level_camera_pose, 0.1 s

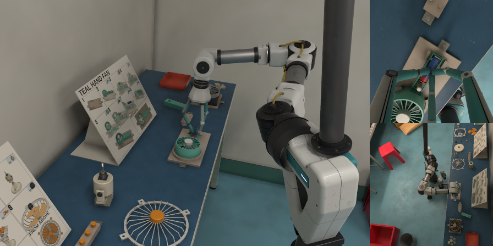R 103 720 1211, 0 100 0, 98 0 -22, 4, tips 0 -11 198, 5 5 197, -5 5 198. Base. Camera 760, 4 49 87, 100 -8 0
R526680553500600500598500478004t500500500i500500500m500500500 B500500500

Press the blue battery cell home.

R524677557500600500595500467011t500496501i506502501m494502501
